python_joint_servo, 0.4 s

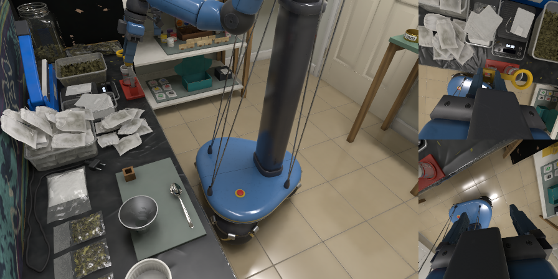R joints 23 -13 120 1 -102 -17, 347 -322 163, 9 -1 -100, -9 -100 0, 94. L joints -40 11 92 -15 -90 48, 480 -45 169, 34 6 -94, 16 -99 0, 25. Torso joints 775. Base. Camera 444 900 595, -20 -72 -66, -97 26 1
right.servo_j([0.397, -0.230, 2.099, 0.024, -1.781, -0.302])
right.gripper.move(0.094)
left.servo_j([-0.702, 0.194, 1.614, -0.269, -1.575, 0.830])
left.gripper.move(0.025)
torso.move(0.775)
base.move(0.000, 0.000, 0.000)

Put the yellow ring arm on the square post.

right.servo_j([0.398, -0.230, 2.098, 0.025, -1.781, -0.303])
left.servo_j([-0.726, 0.223, 1.549, -0.270, -1.542, 0.861])
left.gripper.move(0.000)
